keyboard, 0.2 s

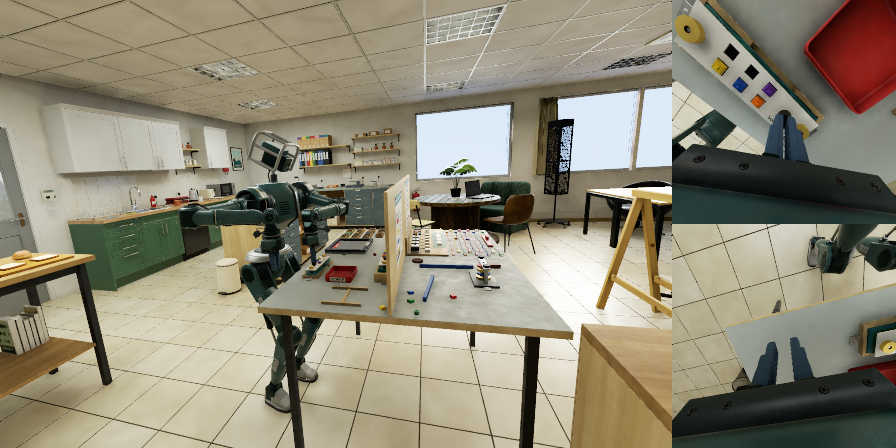R -272 380 1163, 1 100 0, 30 0 96, 19. L -135 418 1354, 0 100 0, 27 0 -96, 5. Base. Camera 492, -1 19 98, 100 7 0

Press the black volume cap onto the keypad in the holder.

L> f10 z3
